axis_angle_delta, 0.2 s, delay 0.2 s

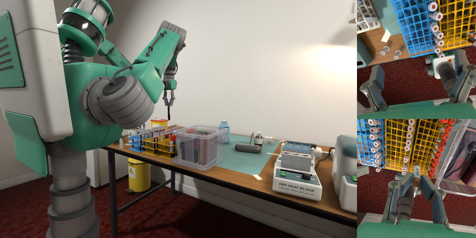R 558 15 1038, 0 0 -100, 1 -100 0, 15. L 512 220 948, 0 0 -100, 0 -100 0, 116. Base. Camera -270 -650 1099, 80 58 -14, 59 -81 1

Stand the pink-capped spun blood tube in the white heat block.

right position: 0.3 -10.4 0.7; rotation: 0.18 0.29 0.94 1.3; gripper: 0.9
left position: 0.0 -0.1 0.0; rotation: 0.99 -0.15 0.00 0.1
base: 0.0 0.0 0.0
